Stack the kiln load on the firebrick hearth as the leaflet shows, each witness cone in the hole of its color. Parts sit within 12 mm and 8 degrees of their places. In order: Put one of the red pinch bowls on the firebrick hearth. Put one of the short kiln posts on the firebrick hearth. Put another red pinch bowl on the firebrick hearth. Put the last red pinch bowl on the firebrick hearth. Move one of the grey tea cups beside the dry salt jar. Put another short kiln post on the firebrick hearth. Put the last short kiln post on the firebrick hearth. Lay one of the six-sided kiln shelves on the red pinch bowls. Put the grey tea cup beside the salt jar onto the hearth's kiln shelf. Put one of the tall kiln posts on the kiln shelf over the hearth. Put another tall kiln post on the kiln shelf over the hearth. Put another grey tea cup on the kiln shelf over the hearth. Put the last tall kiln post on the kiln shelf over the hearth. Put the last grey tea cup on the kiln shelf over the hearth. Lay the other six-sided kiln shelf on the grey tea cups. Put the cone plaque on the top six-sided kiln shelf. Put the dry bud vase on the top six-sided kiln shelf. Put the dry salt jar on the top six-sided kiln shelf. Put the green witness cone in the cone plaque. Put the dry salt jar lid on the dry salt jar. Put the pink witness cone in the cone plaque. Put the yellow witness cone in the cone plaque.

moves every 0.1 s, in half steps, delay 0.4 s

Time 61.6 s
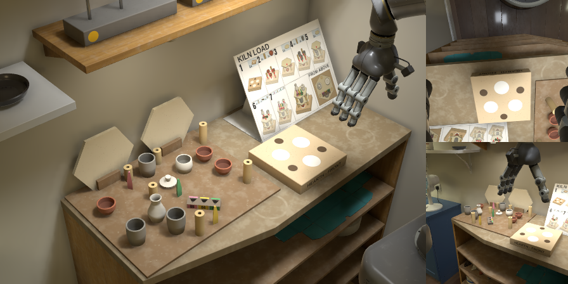C537 R603710567500600500418500443152t500408676i530590678m500590678r470590678e621602478

hold
B505500503
B516500509
B531500517
B544501525
B552501530
R496500501 B555502530
B553501529
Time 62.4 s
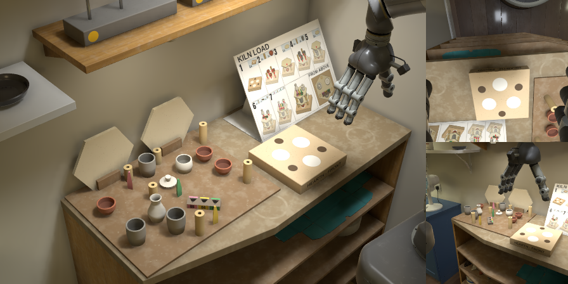C537 R596709571500600500419500441152t500408676i530590678m500590678r470590678e616602483

B545501524
B533501518
R506498497 B518500511
hold
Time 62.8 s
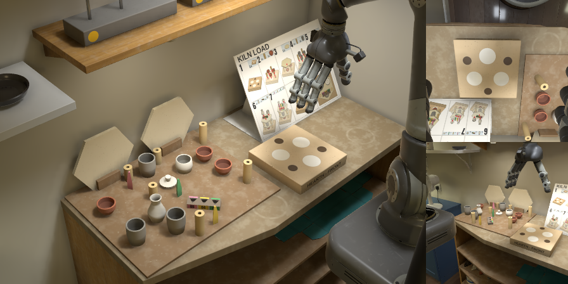C537 R572710585500600500424500435152t500408676i530590678m500590678r470590678e603602496

hold
hold
hold
hold
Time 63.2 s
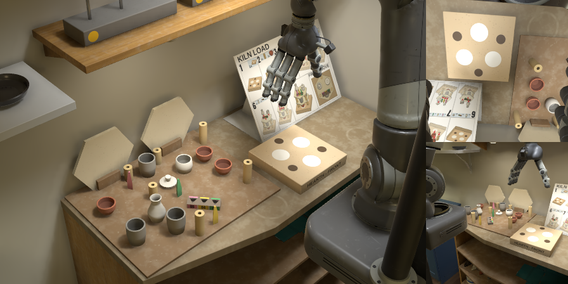C537 R558710592500600500427500431152t500408676i530590678m500590678r470590678e591602507

hold
hold
hold
hold
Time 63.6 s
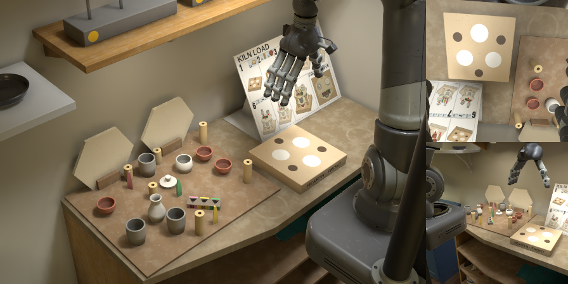C537 R559710592500600500427500432152t500408676i530590678m500590678r470590678e591602506

Ri500506497r500506497
Ri500517492r500517492
Ri500522488r500524487
Ri500522487r500526483
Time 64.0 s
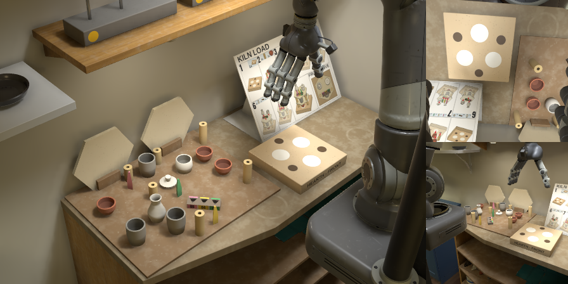C537 R559710592500600500427500432152t500408676i530590678m500590678r470590678e591602506

Ri500517488r500519486
Ri500513490
hold
hold
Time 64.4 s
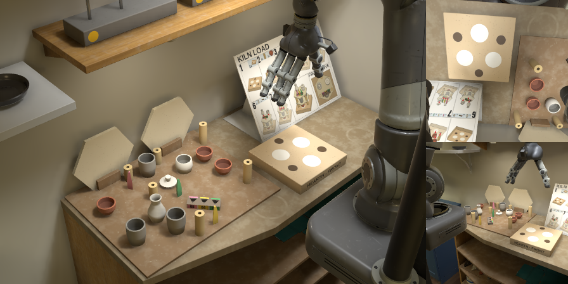C537 R559710592500600500427500432152t500407676i530612667m500590678r470614666e591602506

R486516500500502500500t500504500m500496500
R469536498t500512500m500488500
R451556498500504500500
R441568498500506500500t500510499m500490499
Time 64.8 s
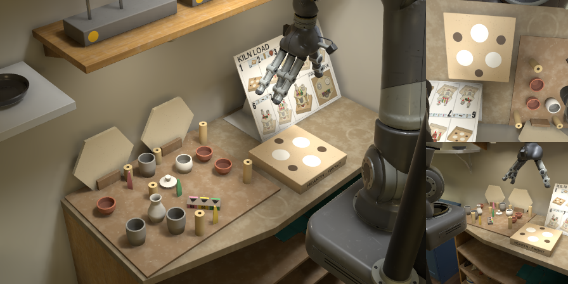C537 R559710592500600500427500432152t500407676i530623659m500590678r470624657e591602506

R435574497500506500500t500508499m500490499
R433576497t500507500m500489500
R433578497502504502500t500507500m500488500
R433578497502506502500t500507500m500487500
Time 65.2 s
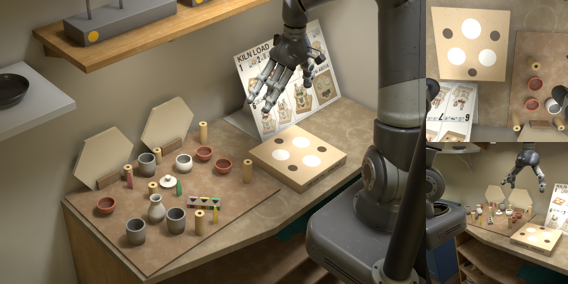C537 R550721592500600499425500434134t500419676i530624658m500577678r470624657e588605514

R433576497500506502500t500507500m500488500
R431576497500506502500t500508500m500488500
R433576497502506502500t500508499m500488500
R433576497502506502500t500509500m500488500
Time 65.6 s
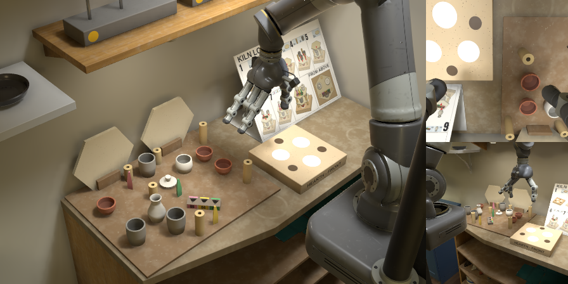C537 R535738591500600500422500437111t500428676i530624658m500562678r470624657e580611525

R435576499t500510500m500495500
R439572498500504500500t500510500m500496500
R449558499500504500500t500510500
R464542499502504502500t500509500
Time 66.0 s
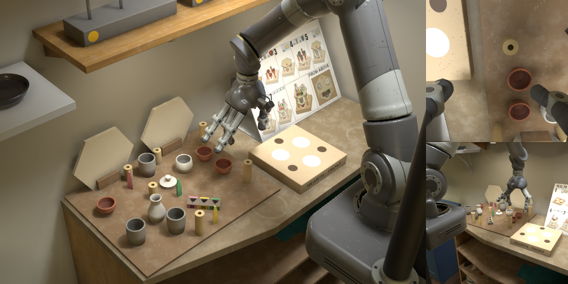C537 R522753590500600500420500441091t500435676i530624658m500550678r470624657e572618533

R482522500t500499500
Rt500506499i500499500m500487498r500499501
R500498500t500503500i500501499m500499500r500500499
Rt500505500
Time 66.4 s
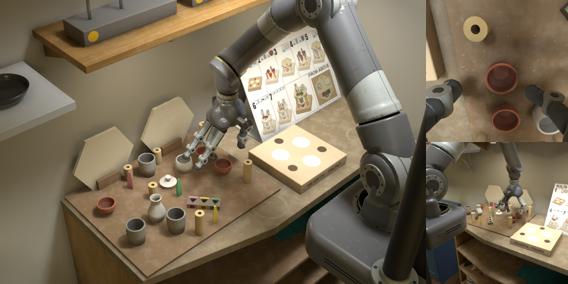C537 R510767590501600499418500443075t500446676i530624658m500545678r470624657e561628541

R500504500t500505500m500503501
R500522502t500505500r500503497
R502542502t500503500m500496500
R502550500t500506499i500498501m500490498r500501499
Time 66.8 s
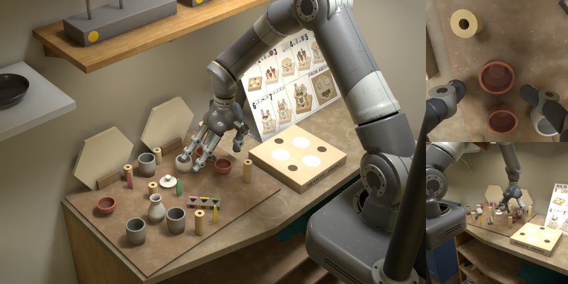C537 R508769589500600500417500444066t500451676i530621660m500541678r470622660e559630542

R500546500t500503500i500502498m500497500r500505496
R500528498t500505500m500496500
R500510498t500505500m500502501
hold
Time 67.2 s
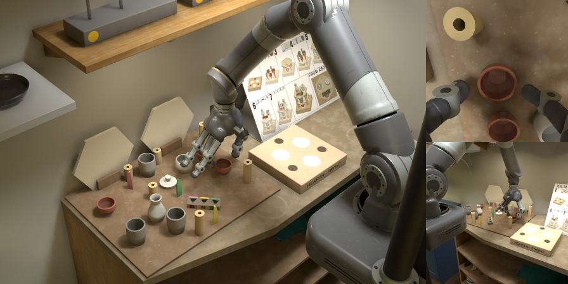C537 R508777590500600500417500444059t500456676i530621660m500538678r470620662e557634545

R500500500t500505500
Rt500501500m500497500
Rt500504499i500501499m500491498r500499500
Rt500501500i500503497m500499500r500502498
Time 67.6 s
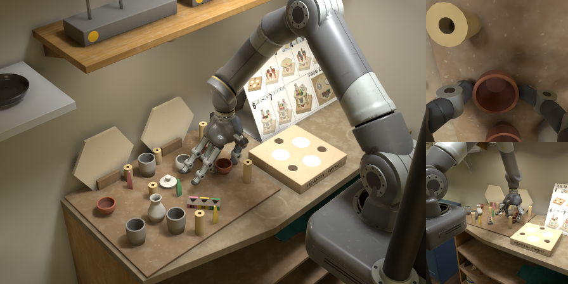C537 R508781590500600500417500444052t500460676i530621660m500536678r470623659e556636546

R500496500t500504499i500502498m500496499r500501499
R500482500t500508499i500499501m500491498r500499501
R500466500t500509498i500495504m500487497r500494505
R502458498i500493506r500492506
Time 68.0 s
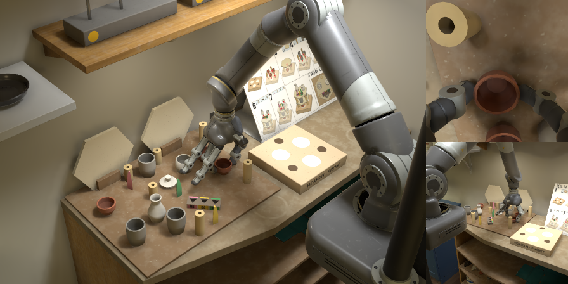C537 R508781590500600500417500444047t500463675i530620661m500534678r470620661e556636546

R500462500t500509498i500492506m500487497r500492506
R500478500i500493505r500494504
R500492502r500494504
Ri500499501r500494504
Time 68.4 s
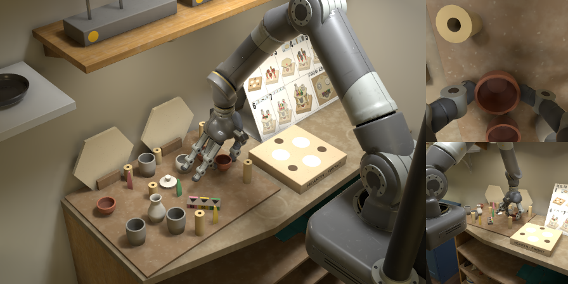C537 R508776590500600500417500444045t500465675i530617664m500533678r470617663e557634545

Rr500494504
R504500499
R523498505500508500500
R546494512500516500500
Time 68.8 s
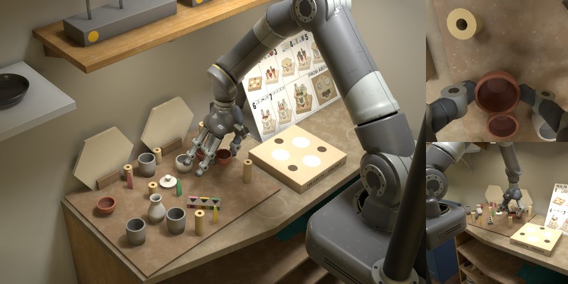C537 R508772590500600500417500444045t500465675i530607671m500533678r470609670e559631543

R573490518498526500500
R590488524498532500500
R600486525500534500500
R602486525500536498500
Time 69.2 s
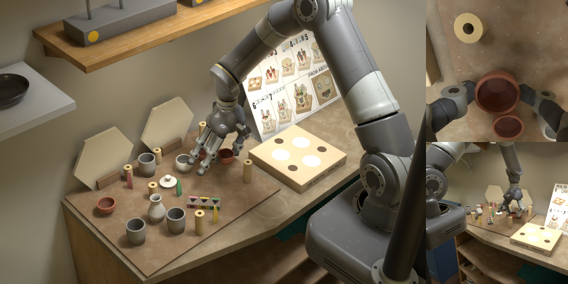C537 R513771591500600500414500449045t500465675i530608670m500533678r470604673e561630543

R600486527498536498500
R597490527498536500500
R582506521500530500500
R560522514500520498500
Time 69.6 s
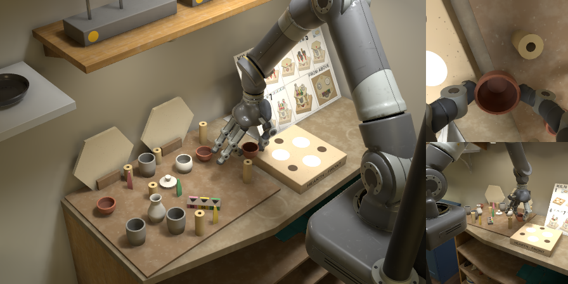C537 R534768596500600500404500473045t500465675i530608670m500533678r470604673e571625542

R531528508500510498500
R509528505500504500500t500506499m500490498
R500516500t500502500m500497500
R500502498t500499500m500501500
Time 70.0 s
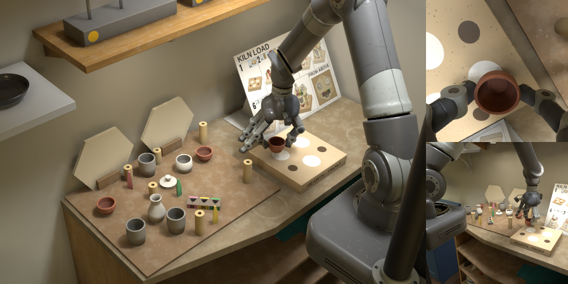C537 R551769601500600499400499493045t500465675i530608670m500533678r470604673e577624543

Rt500498500m500502500
Rt500497500m500503500
Rt500496500m500504500
Rt500492500i500508494m500507500r500510493
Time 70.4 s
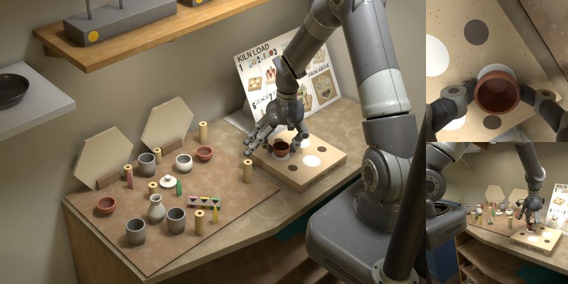C537 R553773602500600499400500496046t500464676i530608670m500534678r470604673e578627546

Rr500511492
Ri500509493r500511492
Ri500510492r500513490
R500496500t500498500i500508493m500501500r500510492
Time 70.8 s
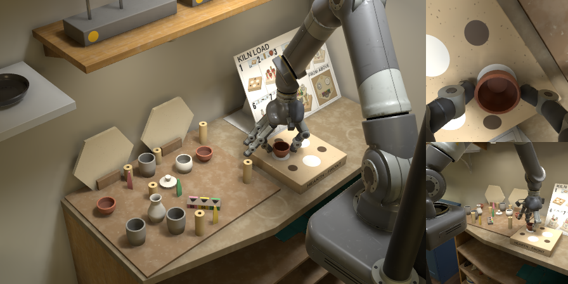C537 R554773602500600499400500496056t500460676i530610669m500539678r470606672e578626546

R500478500r500507494
R496458499t500504500i500502498m500496500
R472446488502496500500t500512500m500488500r500502498
R444448475502490500500m500488500
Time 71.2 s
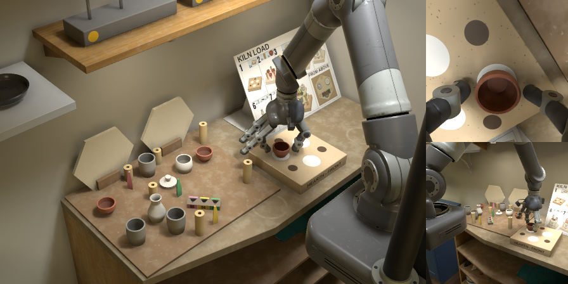C537 R553773602500600499400500496064t500455676i530622659m500543678r470621660e578626546

R421470466504486501500t500501500m500499500
R408494462504484501500t500504500i500502498m500494499r500498502
R406504460504484501500i500503497m500497500r500501500
R404506460506484501500t500502500r500500501
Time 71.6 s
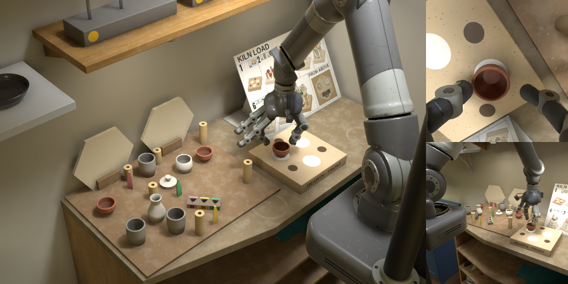C537 R548762599500600500400500493048t500463676i530621660m500534678r470624657e577620539

R403506456506484503500t500506499i500501499m500493498r500497502
R404504458506484503500t500501500i500504496m500499500r500500499
R406504460506486501500t500504499i500503497m500495499r500499501
R406506460504484501500t500501500i500505495m500502501r500503498
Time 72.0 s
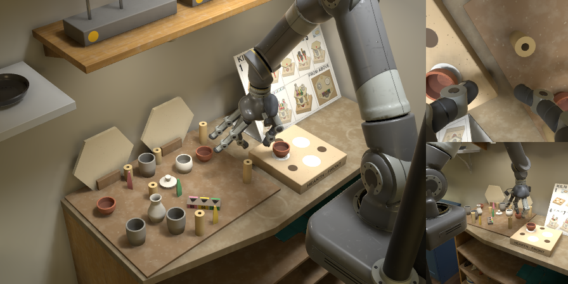C537 R530762592498600503402499482042t500465676i530621661m500530678r470625657e571620535

R406506458504484503500i500503497m500502501
R406504460506484503500t500500501i500503497
R408506458506484503500i500503497
R406506458506484503500i500506494
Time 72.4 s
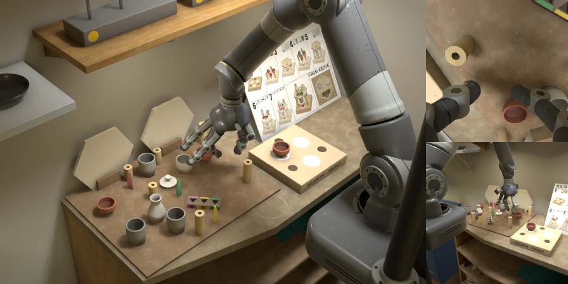C537 R509763582497600508404499471035t500468675i530619662m500527677r470623658e561621531

R406506460506484503500
R406504460504484503500
R408504460504484503500
R412504463506486503500
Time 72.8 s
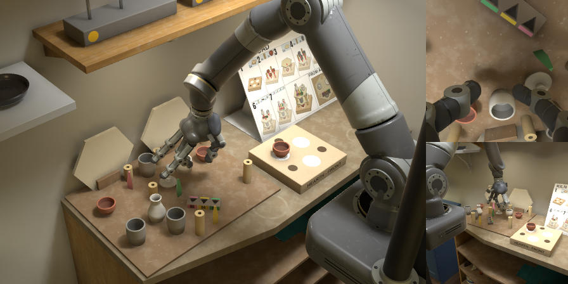C537 R485764572494599512409499458037t500468676i530618663m500529678r470625657e548625526

R429504469504488501500
R448504477502490502500
R472502490
hold
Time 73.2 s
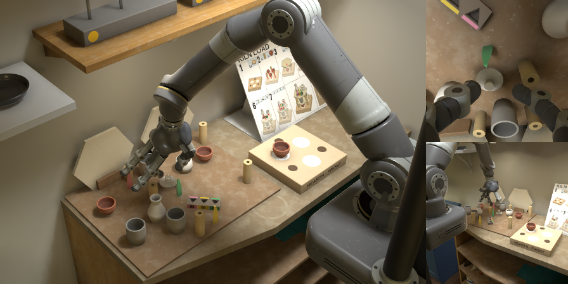C537 R465766563491598515415500447037t500468676i530619662m500529678r470625657e537631522

hold
hold
R502522500t500501500
R502544500t500504499i500505496m500495499r500499501
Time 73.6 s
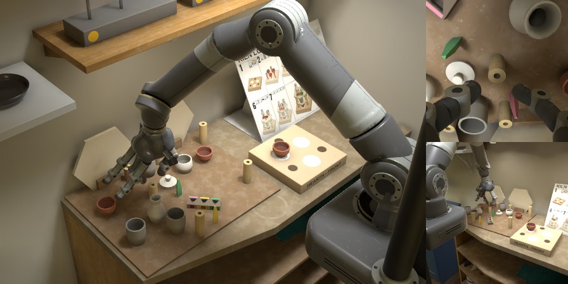C537 R457766560490598515417500444037t500468676i530619662m500529678r470625657e534633521

R500552500t500502500i500506495m500498500r500499500
R498546500t500504499i500504496m500495499r500499501
R500528500t500503500i500503497m500498500r500501499
R502510500t500504500m500496500
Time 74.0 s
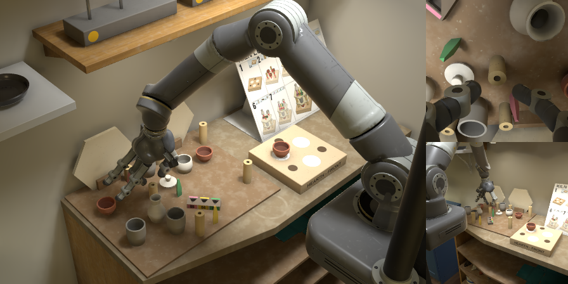C537 R458771560489598515417500444035t500469676i530619662m500528678r470625657e532636522

Rt500504501m500497501
Rt500504500m500496500
Rt500502499m500497499r500502498
R500498502t500506498i500495504m500490497r500499501
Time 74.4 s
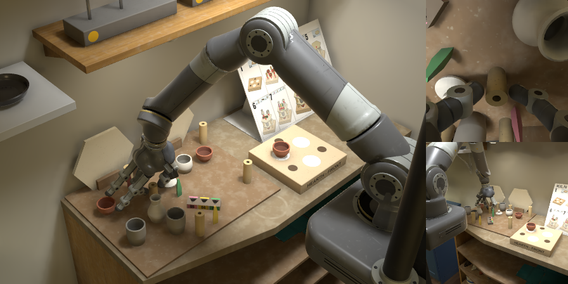C537 R457778560489598515417500444028t500473675i530624658m500524678r470623659e529639523

R500482500t500510496i500493506m500484494r500495504
R500466500t500511496i500492506m500484494r500491507
R500458500t500511496i500492506m500484494r500491507
R500462500t500511497i500492506r500492506
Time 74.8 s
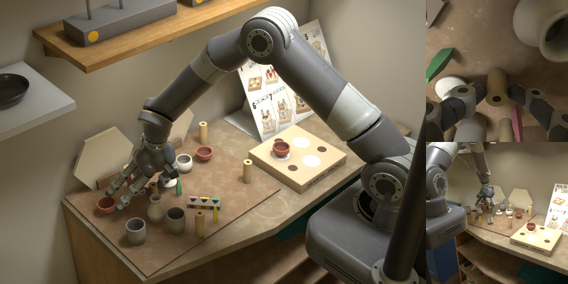C537 R458777560489598515417500444022t500476675i530623658m500521678r470622659e529639523

R500476500i500492505r500492505
Ri500492505r500493504
Ri500492505r500494504
Ri500492505r500493504
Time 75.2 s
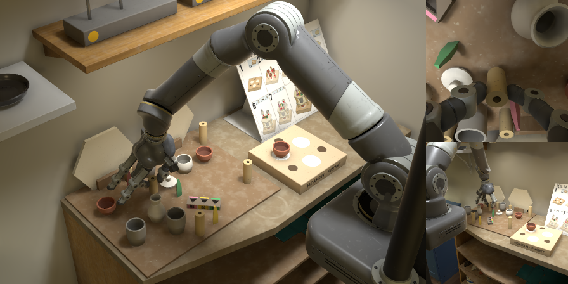C537 R458769560489598515417499444020t500477675i530613666m500520677r470613667e533635522

R500494500i500492505
R500474500i500493504r500497501
R506454503r500497501
R531446518502506500500r500497501e530464486
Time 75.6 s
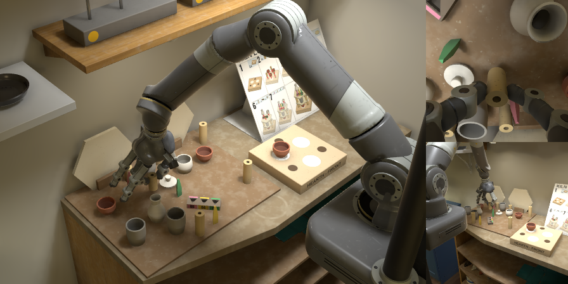C537 R458769560489598515417500444020t500477675i530603672m500520677r470604672e533634522

R559452536500514500500r500495502e539460491
R579474548500518500500e543466504
R590496554500520500500e542476514
R594506556498520500500e539484517
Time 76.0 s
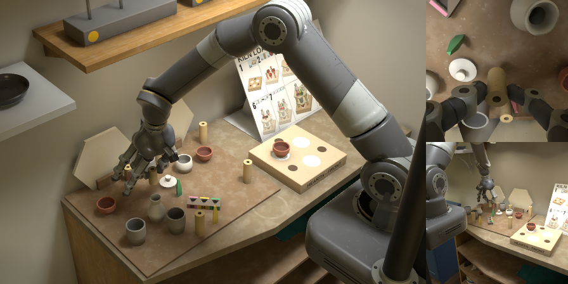C537 R459762561489598516417500444020t500477675i530597676m500520677r470599674e535631521

R594506556498520498500e537486517
R592506556500522498500
R595508558500522500500
R594508556500520500500
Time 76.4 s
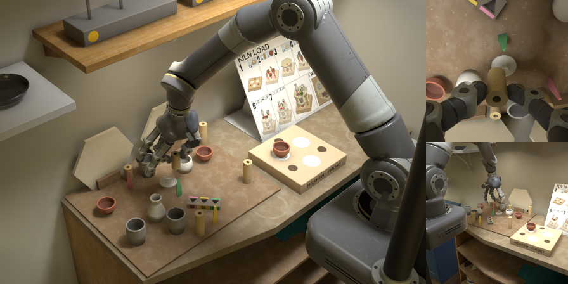C537 R479758574491598517409499458020t500477675i530597676m500520677r470595676e546623522

R592504556500520498500
R592504556500520498500
R592508556500520500500
R594508556500520500500
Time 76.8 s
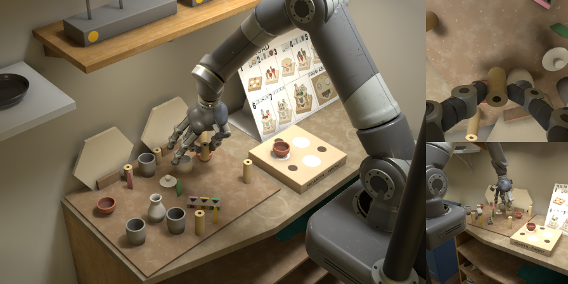C537 R497759585494598518404499471020t500477675i530597676m500520677r470595676e552621525

R594506556502522500500
R592506556502522500500
R592506554500520500500
R592506556500520500500
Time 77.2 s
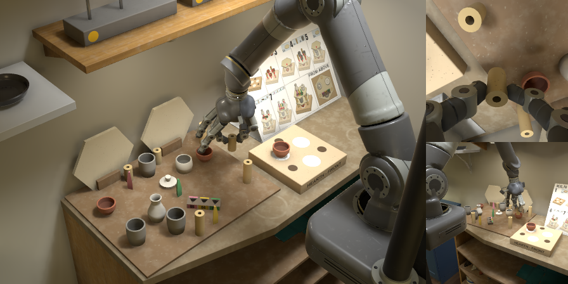C537 R518760597497598518401499486020t500477675i530597676m500520677r470595676e560620530

R590508556500520500500
R577520546500516500500
R557532533500512500500
R531534518
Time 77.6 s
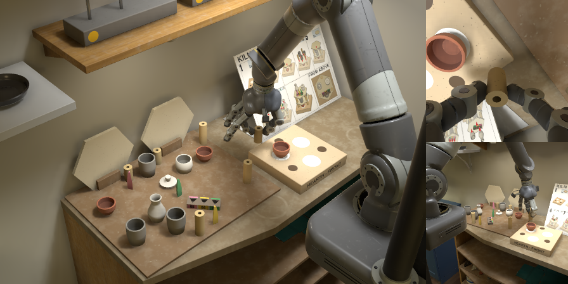C537 R541762611500598519400499504020t500477675i530597676m500520677r470595676e569622537

R509530505t500508497m500488496
Rt500503499m500496499
Rt500499500m500501500
Rt500498500m500502500
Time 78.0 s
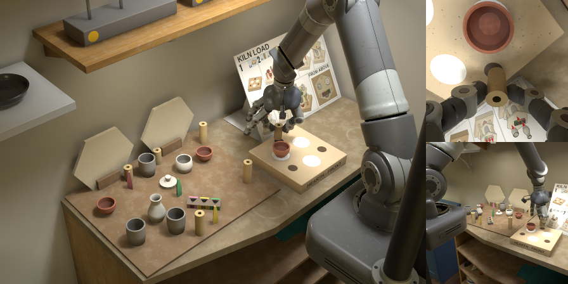C537 R553767619501598518401499513020t500477675i530597676m500520677r470595676e573625543

Rt500497500m500503500
Rt500496500m500504500
R500500500500502500500t500493500i500514492m500506500r500514493
Rt500495500i500517490r500517491
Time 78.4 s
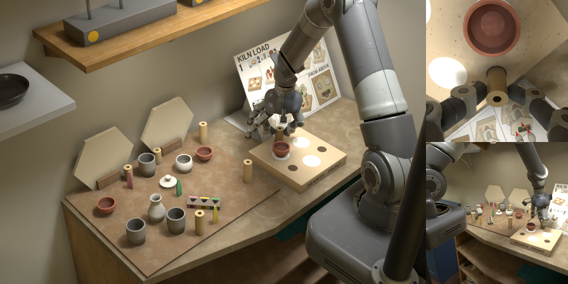C537 R554770619501598519401499513023t500476675i530597676m500522678r470595676e573627545

R500500500500500500500i500516490r500516490
R500496500i500514490r500515489
R500476500i500512491m500501500r500513490
R496452497t500495500m500505500
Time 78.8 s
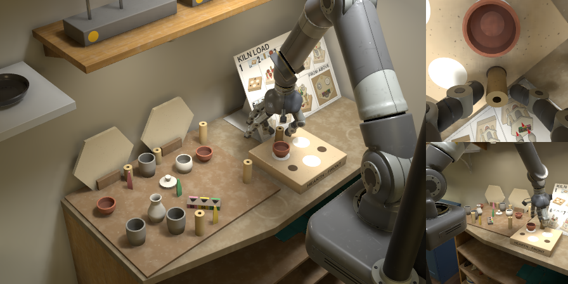C537 R554770619502598519401499514033t500471676i530604672m500527678r470603673e573627545

R481438476498498500500t500487500i500504496m500513500r500505496
R463436452t500486500i500503497m500513500
R447452435498496498500i500504496r500501499
R437470424496496499500
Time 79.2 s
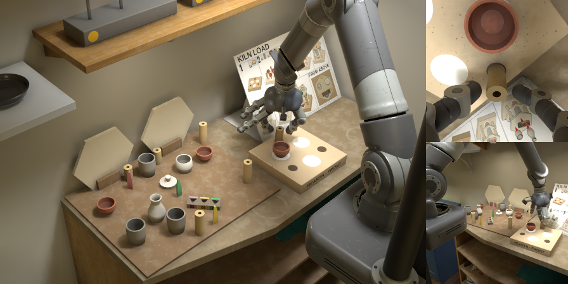C537 R553766619501598519401499514037t500469676i530621660m500529678r470621660e573626544

R433478420494496499500m500502500
R434480418494496501500i500503497
R433480418496496501500
R431482419496496499500
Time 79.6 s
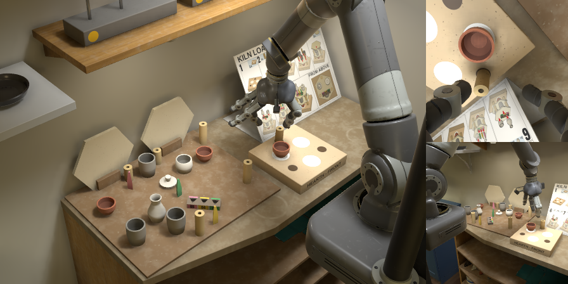C537 R544755608501598518401499511063t500456676i530621660m500542678r470624657e573617533

R425488425494496499500i500503497
R420494430494496501500
R415498437494494501500i500503497
R411502441i500503497
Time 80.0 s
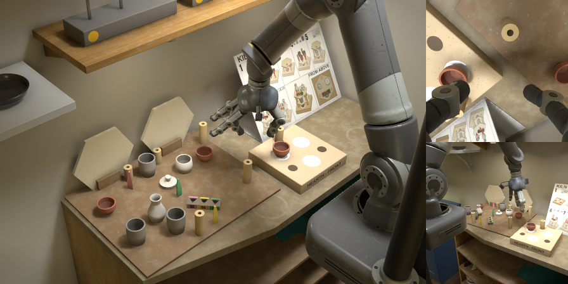C537 R528750587501599515400500508065t500454676i530620661m500543678r470624657e568612520

R406508448496496501500i500503497
R405512452494496501500i500506494
R403514456494494501500
R402516459496494501500
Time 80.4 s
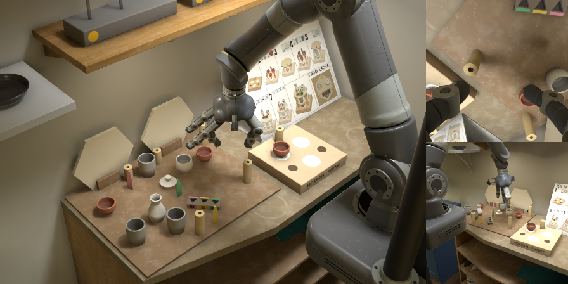C537 R512749574501599511400500505065t500454676i530619662m500543678r470624657e564612517

R402520461496496501500
R402522465496496501500
R401522471496496503500
R399524471496496503500
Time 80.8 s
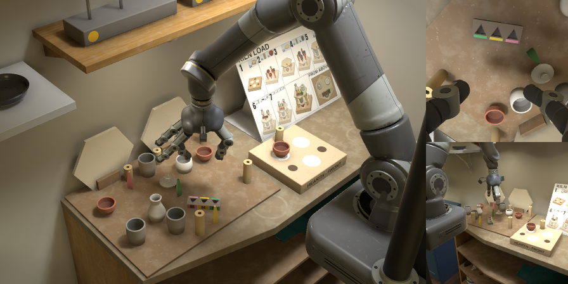C537 R491751564501600508400501501065t500454676i530618662m500543678r470624657e553616517

R399526471496496503500
R400528473498496502500
R400530477498496502500
R400530479496496501500
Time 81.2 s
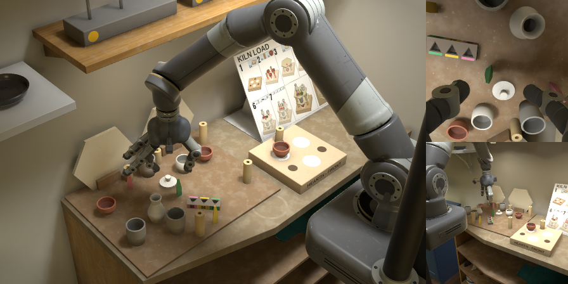C537 R466757555501600504400501498065t500454676i530619662m500543678r470624657e537629518

R401530483496496501500
R405530483498496502500
R423524486498496502500
R444516489
